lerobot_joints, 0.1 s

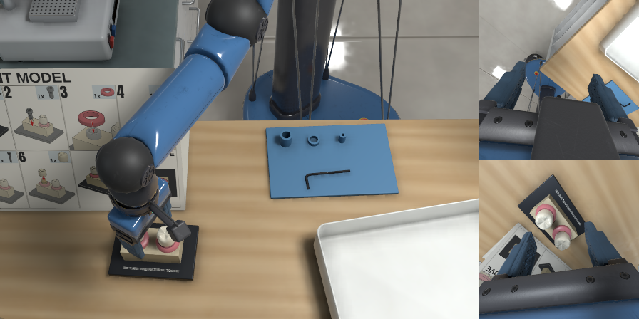R joints 62 40 60 0 -100 92, 354 -728 156, 0 0 -100, 43 -90 0, 70. L joints -21 48 66 0 -114 21, 638 -2 267, 0 0 -100, 0 -100 0, 94. Torso joints 808. Base. Camera 758 -809 1039, -42 28 -86, 56 83 -1
{"right_j1.pos": 61.9, "right_j2.pos": 40.2, "right_j3.pos": 60.2, "right_j4.pos": -0.1, "right_j5.pos": -100.4, "right_j6.pos": 92.4, "right_grip.pos": 75, "left_j1.pos": -21.3, "left_j2.pos": 47.7, "left_j3.pos": 66.1, "left_j4.pos": -0.1, "left_j5.pos": -113.9, "left_j6.pos": 21.3, "left_grip.pos": 100, "t1.pos": 808.2, "forward.pos": 0.0, "left.pos": 0.0, "turn_left.pos": 0.0}

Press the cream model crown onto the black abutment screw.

{"right_j1.pos": 60.2, "right_j2.pos": 40.8, "right_j3.pos": 61.4, "right_j4.pos": 0.0, "right_j5.pos": -102.4, "right_j6.pos": 94.1, "right_grip.pos": 75, "left_j1.pos": -21.4, "left_j2.pos": 47.7, "left_j3.pos": 66.4, "left_j4.pos": -0.1, "left_j5.pos": -114.0, "left_j6.pos": 21.3, "left_grip.pos": 100, "t1.pos": 808.2, "forward.pos": 0.1, "left.pos": 0.0, "turn_left.pos": 0.0}
